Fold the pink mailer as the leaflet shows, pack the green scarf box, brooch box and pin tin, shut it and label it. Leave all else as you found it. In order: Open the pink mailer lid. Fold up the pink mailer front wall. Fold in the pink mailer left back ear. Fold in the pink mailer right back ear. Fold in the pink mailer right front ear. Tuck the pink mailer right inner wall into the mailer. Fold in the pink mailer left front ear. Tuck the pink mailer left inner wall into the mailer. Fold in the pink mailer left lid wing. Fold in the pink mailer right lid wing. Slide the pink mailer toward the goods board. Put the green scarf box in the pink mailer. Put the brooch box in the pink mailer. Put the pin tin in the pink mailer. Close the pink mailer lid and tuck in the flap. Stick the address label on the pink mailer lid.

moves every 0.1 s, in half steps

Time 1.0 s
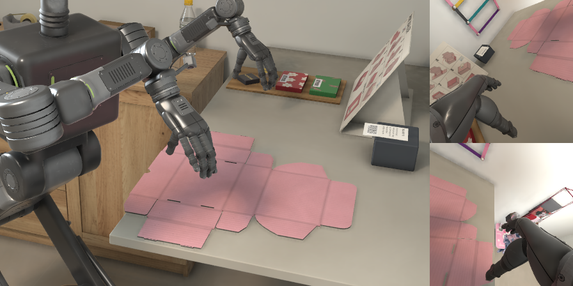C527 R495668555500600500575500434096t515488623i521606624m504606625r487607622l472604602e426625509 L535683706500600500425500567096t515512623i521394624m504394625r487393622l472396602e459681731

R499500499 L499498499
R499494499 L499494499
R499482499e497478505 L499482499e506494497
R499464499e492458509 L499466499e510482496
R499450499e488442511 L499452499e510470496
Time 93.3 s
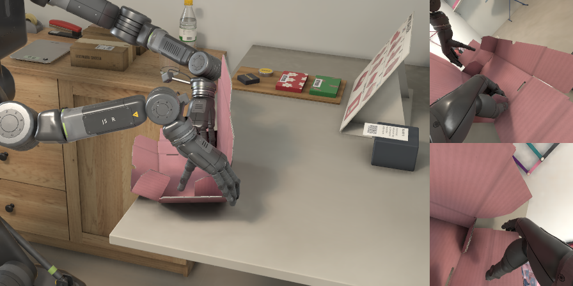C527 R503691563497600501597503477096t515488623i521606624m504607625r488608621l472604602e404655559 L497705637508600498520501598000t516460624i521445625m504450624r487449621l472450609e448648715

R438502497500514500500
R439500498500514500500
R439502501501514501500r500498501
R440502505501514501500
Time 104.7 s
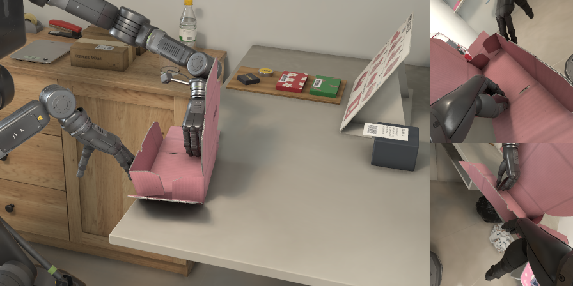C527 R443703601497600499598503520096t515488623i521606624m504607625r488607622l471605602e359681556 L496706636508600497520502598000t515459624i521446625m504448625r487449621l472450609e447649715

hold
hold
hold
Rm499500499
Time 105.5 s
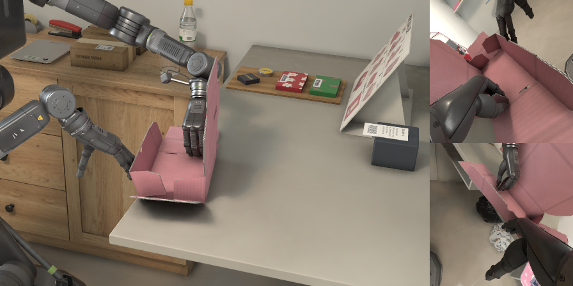C527 R443703601497600499598503520096t515488623i521606624m504605625r488607622l471605602e359681556 L496706636508600497520502598000t515459624i521446625m504448625r487449621l472450609e447649715

hold
hold
hold
hold
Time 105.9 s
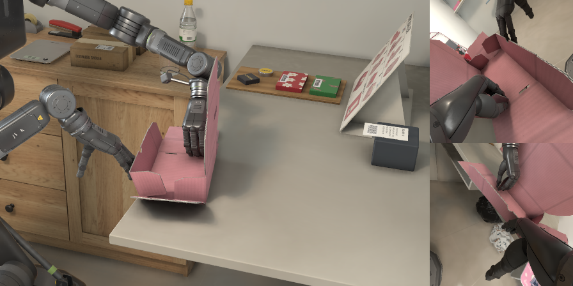C527 R443703601497600499598503520096t515488623i521606624m504607625r488607622l471605602e359681556 L496706636508600497520502598000t515459624i521446625m504448625r487449621l472450609e447649715

hold
hold
hold
hold
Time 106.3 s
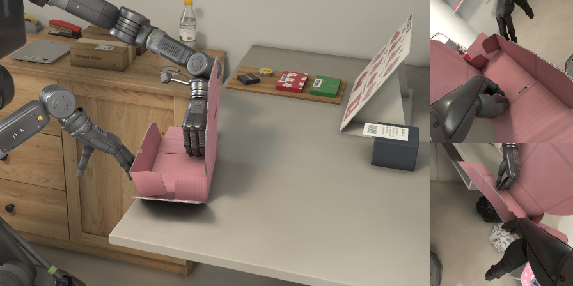C527 R443703601497600499598503520096t515488623i521606624m504607625r488607622l471605602e359681556 L496706636508600497520502598000t515459624i521446625m504448625r487449621l472450609e447649715

Rm501500500
hold
hold
hold
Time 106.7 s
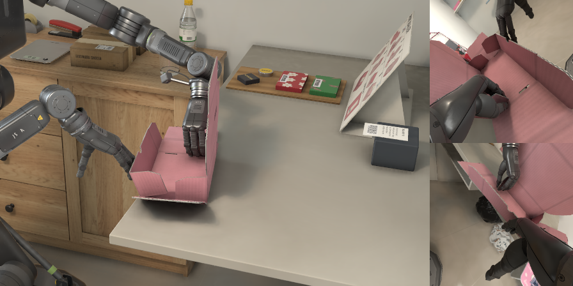C527 R443703601497600499598503520096t515488623i521606624m505606625r488607622l471605602e359681556 L496706636508600497520502598000t515459624i521446625m504448625r487449621l472450609e447649715

hold
Rm499501500
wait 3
Rm500501499
hold
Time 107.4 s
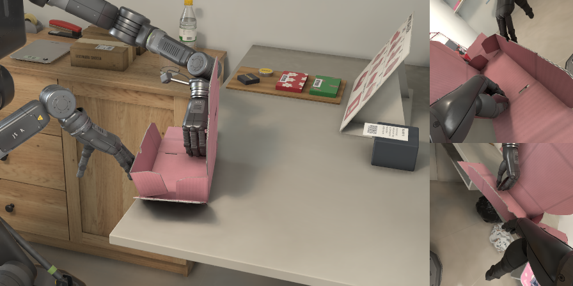C527 R443703601497600499598503520096t515488623i521606624m504606625r488607622l471605602e359681556 L496706636508600497520502598000t515459624i521445625m504448625r487449621l472450609e447649715

hold
hold
hold
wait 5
Rm500500501
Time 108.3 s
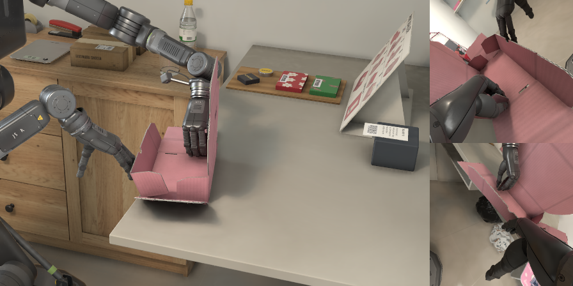C527 R443703601497600499598503520096t515488623i521606624m504607625r488607622l471605602e359681556 L496706636508600497520502598000t515459624i521445625m504448625r487449621l472450609e447649715

hold
hold
hold
hold
Rm500501499
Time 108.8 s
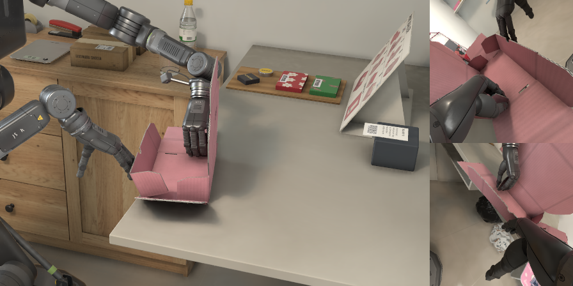C527 R443703601497600499598503520096t515488623i521606624m504606626r488607622l471605602e359681556 L496706636508600497520502598000t516459624i521445625m504448625r487449621l472450609e447649715

hold
hold
hold
hold
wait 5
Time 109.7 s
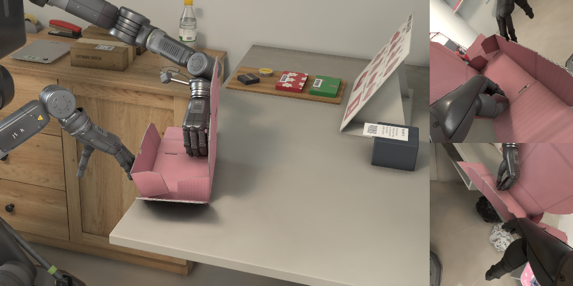C527 R443703601497600499598503520096t515488623i521606624m504606625r488607622l471605602e359681556 L496706636508600497520502598000t516459624i521445625m504448625r487449621l472450609e447649715

hold
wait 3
R504510502502490493500
R504520507504478486500
R506522524505476488500
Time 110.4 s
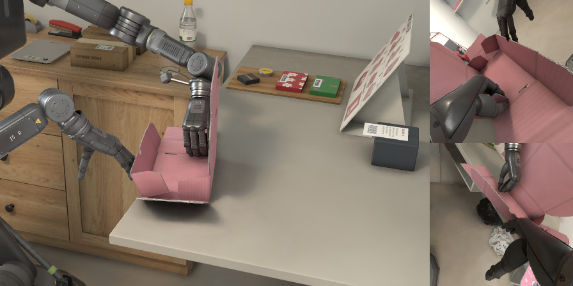C527 R443705602501600500596499526096t515488623i521606624m504606625r488607622l471605602e357681555 L496706636508600497520502598000t516459624i521445625m504448625r487449621l472450609e447649715

R510514544503482492500
R516504566500490497500
R521498578499496501500
R524490569498500507500r500500499
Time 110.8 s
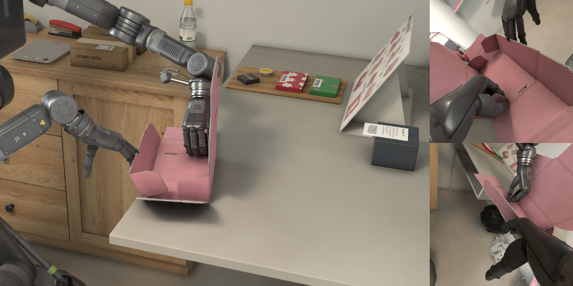C527 R445707613505600501594495535096t515488623i521606624m504606625r488607622l471605602e360683560 L496706636508600497520502598000t516459624i521445625m504448625r487449621l472450609e447649715

R530484554498500510500
R532484527497500511500
R535484509497500511500
R524490500r500501500
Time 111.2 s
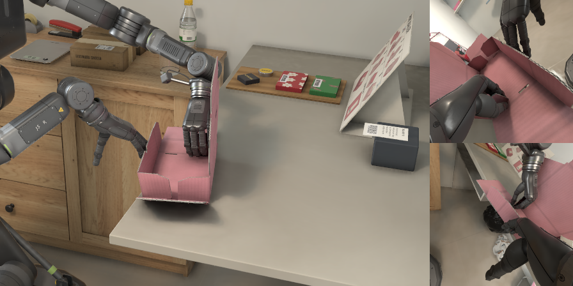C527 R450704620498600499594502535096t515488623i521606624m504607625r488606621l472603603e371683567 L496706636508600497520502598000t516459624i521445625m504448625r487449621l472450609e447649715

Rl500502499
R507500499l500504498
Rm500499500
Rr500502500l500505497
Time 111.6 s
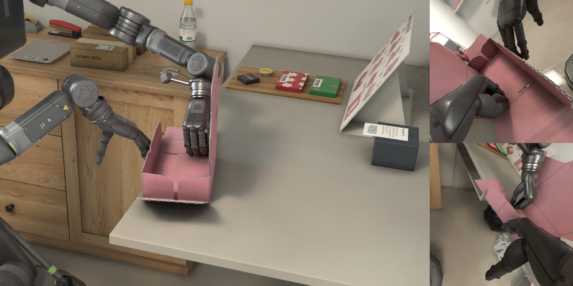C527 R451703620497600499594503534096t515488623i521606624m504607625r488606622l472601604e372683568 L496706636508600497520502598000t516459624i521445625m504448625r487449621l472450609e447649715

Rl500506497
hold
Rr499501499l499507496
Rl500505497
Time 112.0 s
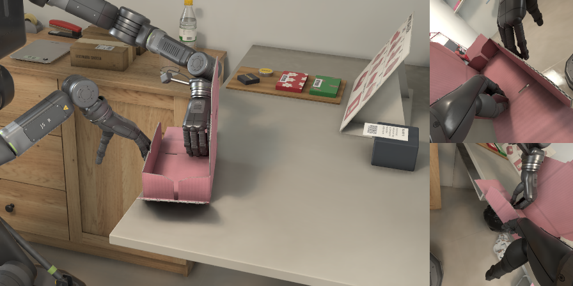C527 R451703620497600499594503534096t515488623i521606624m504606625r488607622l472602603e372683568 L496706636508600497520502598000t516459624i521445625m504448625r487449621l472450609e447649715

hold
hold
hold
Rr500501500
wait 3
Rl499505497
hold
hold
Rr501500500l500504498
Rl500503498
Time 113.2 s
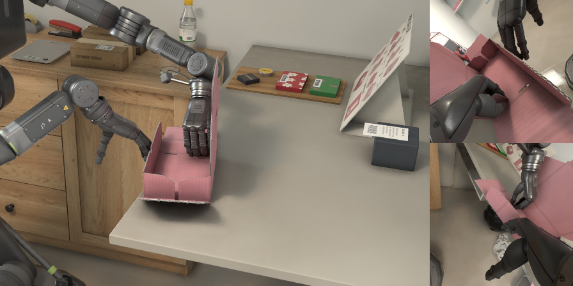C527 R451703620497600499594503534096t515488623i521606624m504606625r488607622l472603603e372683568 L496706636508600497520502598000t516459624i521445625m504449625r487449621l472450609e447649715

hold
hold
Rr499500500l500502499
Rl500503499
Rl500502499
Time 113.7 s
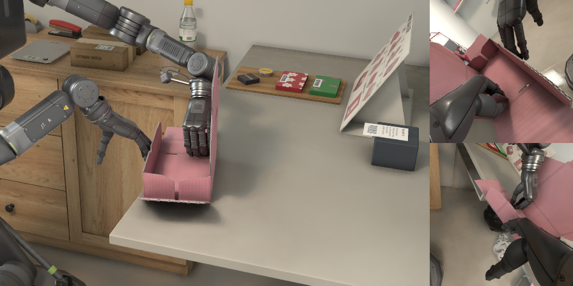C527 R451703620497600499594503534096t515488623i521606624m504606625r488607622l472602603e372683568 L496706636508600497520502598000t516459624i521445625m504449625r487449621l472450609e447649715

Rl501500500
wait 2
Rl501500500
Rl500499500
Rm500501500r500502499
Rl499501500
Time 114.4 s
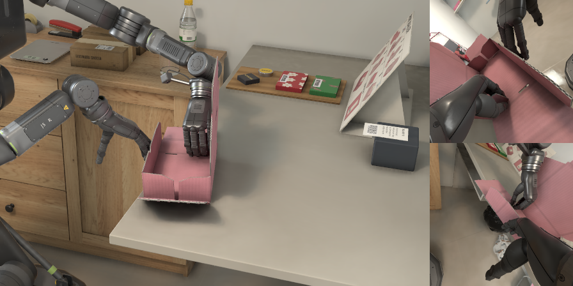C527 R451703620497600499594503535096t515488623i521606624m504606625r488605622l473601604e372683568 L496706636508600497520502598000t516459624i521445625m504449625r487449621l472450609e447649715

Rr499503498
hold
Rr499504499l499503498
Rl499504498
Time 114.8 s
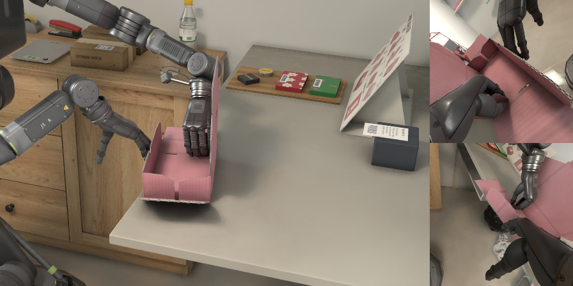C527 R451703620497600499594503535096t515488623i521606624m504607625r487606622l473602604e372683568 L496706636508600497520502598000t516459624i521445625m504449625r487449621l472450609e447649715

Rr500505499
Rl498505497
hold
Rl498505497
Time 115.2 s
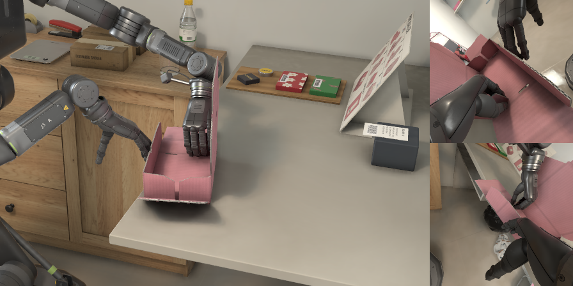C527 R451703620497600499594503534096t515488623i521606624m504607625r487608621l472603603e372683568 L496706636508600497520502598000t516459624i521445625m504449625r487449621l472450609e447649715

hold
hold
Rr500501499l498505497
hold
hold
Rr501500500
Rl499505497
Rr500499501
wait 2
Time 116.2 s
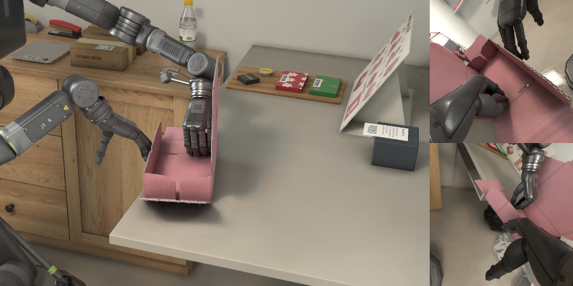C527 R451703620497600499594504534096t515488623i521606624m504607625r487608621l472604602e372683568 L496706636508600497520502598000t516459624i521445625m504449625r487449621l472450609e447649715

hold
Rl499506496
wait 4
R485508486500498494500
R466512474503498489500
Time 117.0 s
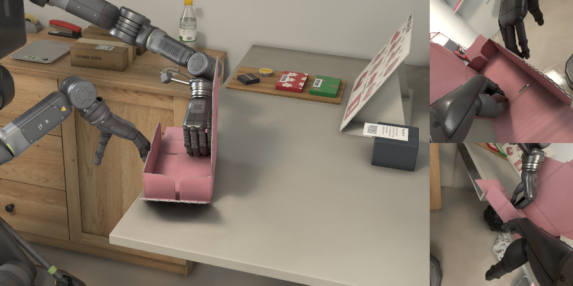C527 R449704619499600499594501535096t515488623i521606624m504607625r487607621l472607601e371683567 L496706637508600496520502598000t516459624i521445625m504449625r487449621l472450609e447649715

R459496454503500489500
R469466439505504490500
R483438430503510495500l499500500
R496424426502512496500l499499500
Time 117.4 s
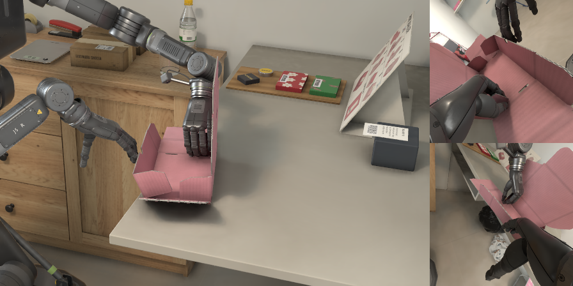C527 R443697607505600502595495531096t515488623i521606624m504607625r487607622l472607600e360682558 L496706636508600497520502598000t516459624i521445625m504449625r487449621l472450609e447649715

R507424424500514497500
R516430419500516500500l500499501
R530442414501520501500
R543454410500522503500l501500500
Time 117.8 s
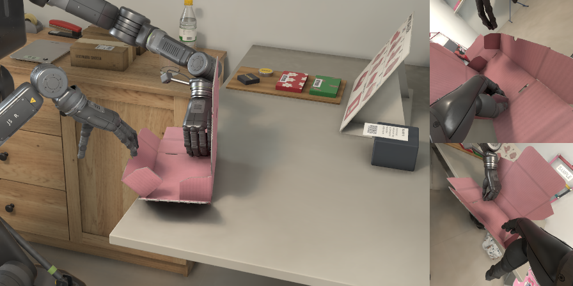C527 R447684591506600502598493520096t515488623i521606624m504607625r487607622l471605602e363677550 L496706636508600497520502598000t516459624i521445625m504449625r487449621l472450609e447649715

R552470408500524503500
R558476408500524503500l500499500
R563480409500524503500
R567480413499524501500
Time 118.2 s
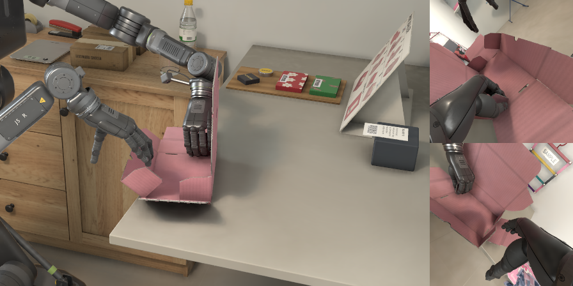C527 R457679573505600501600495504096t515488623i521606624m504607625r487607622l473602604e369672546 L496706636508600497520502598000t516459624i521445625m504449625r487449621l472450609e447649715

R575484422497526503500
R587490435498526504500
R600496456500526503500
R609502472500526503500
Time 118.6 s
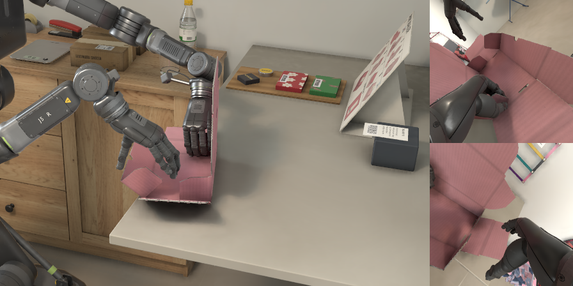C527 R471677562502600500599498488096t515488623i521606624m504607625r487607622l473601604e381667547 L496706636508600497520502598000t516459624i521445625m504449625r487449621l472450609e447649715

R613506485500526503500
R610510491500524503500
R589530498500522503500
R568548501500518503500
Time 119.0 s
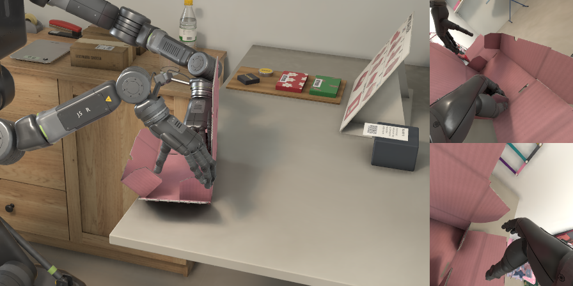C527 R493680560499600501596501471096t515488623i521606624m504607625r487607622l473601604e397660555 L496706636508600497520502598000t516459624i521445625m504449625r487449621l472450609e447648715

R541568507500514503500
R516570509500510503500
R492556512500506503500
R475534509500504503500
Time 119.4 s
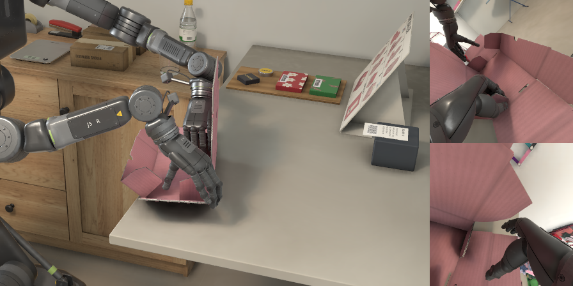C527 R495692561497600501594503465096t515488623i521606624m504607625r487607622l472601604e398662560 L496706636508600497520502598000t516459624i521445625m504449625r487449621l472450609e447649715

R457516506500506500500
R443508505500510500500
R437502505500514500500r500497501
R436502506501514501500m500499500
